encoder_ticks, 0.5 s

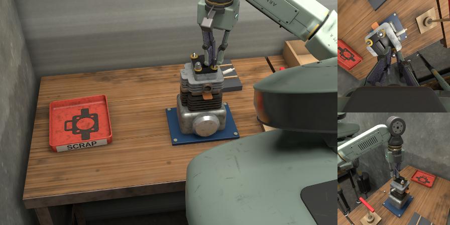R joints 55 114 -63 89 -64 115 -95, 685 -42 254, 0 0 -100, -64 -77 0, 13. Torso joints 605. Base. Camera -133 288 846, 73 -19 -66, -26 -97 -2
2676,3347,1328,3055,1320,3352,966,13,605,0,0,2048

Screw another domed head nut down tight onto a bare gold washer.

2673,3327,1333,3068,1306,3355,771,7,606,0,0,2048
